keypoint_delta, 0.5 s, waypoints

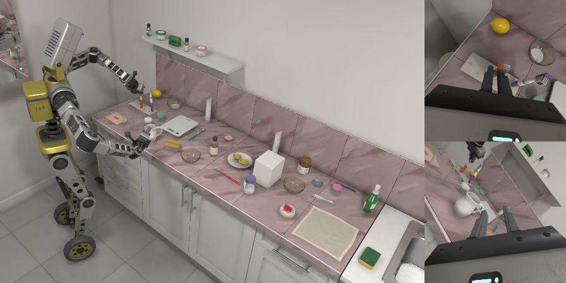R -277 1154 1715, 19 -1 98, 42 -90 -9, 34. L -402 1183 2226, 23 75 63, 94 -1 -33, 11. Base. Camera 1325, 4 57 82, 100 -8 0

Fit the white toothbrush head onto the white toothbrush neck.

R501500501500501500500502500 L500490503487505498507504491 B500500500
